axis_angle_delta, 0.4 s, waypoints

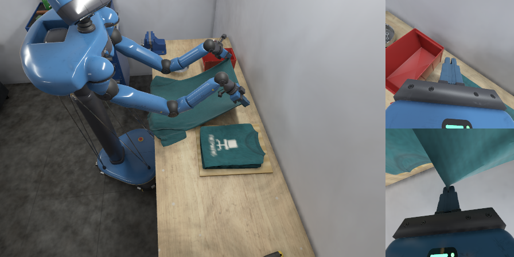R 804 -241 1091, 70 -21 -68, 28 96 0, 2. L 814 198 1090, 73 32 -60, 43 -90 4, 2. Base. Camera 353 -1011 1991, 11 57 -81, 99 -15 3

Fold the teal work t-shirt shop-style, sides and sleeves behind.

right position: -0.1 0.0 0.0; rotation: -0.07 -0.62 -0.78 0.1; gripper: 0.3
left position: 0.0 0.0 0.1; rotation: 0.76 -0.33 0.56 0.1; gripper: 0.0
base: 0.3 0.0 0.0
